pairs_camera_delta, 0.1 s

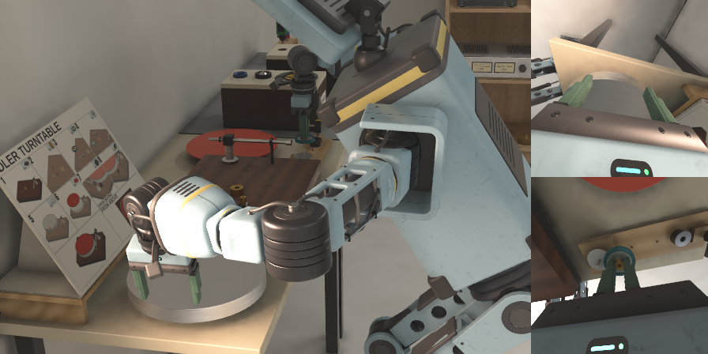R 109 -121 2227, 5 92 39, 24 -39 89, 15. L -174 213 1464, 9 81 58, -98 -5 21, 90. Base. Camera 856, -5 -92 -39

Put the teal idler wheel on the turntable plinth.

R: position x=-15 y=-13 z=-48 rotation rx=-0.1 ry=+0.0 rz=-0.1 grip=-15 | L: position x=+0 y=+0 z=+0 rotation rx=+0.0 ry=+0.0 rz=-0.1
